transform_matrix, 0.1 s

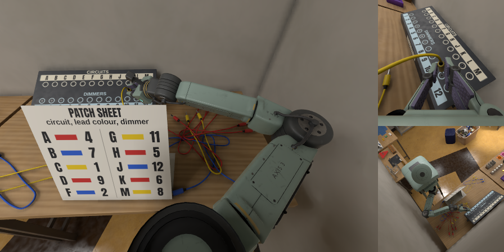R 758 214 973, 60 69 -41, 79 -44 43, 15. Base. Head -2 47. Camera 236 -3 1313, 68 -2 -73, -4 -100 0
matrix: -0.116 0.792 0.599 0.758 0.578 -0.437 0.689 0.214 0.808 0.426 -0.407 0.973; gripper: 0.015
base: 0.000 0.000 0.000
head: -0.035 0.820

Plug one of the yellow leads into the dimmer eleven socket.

matrix: -0.116 0.791 0.600 0.767 0.578 -0.438 0.689 0.214 0.808 0.426 -0.406 0.957; gripper: 0.000
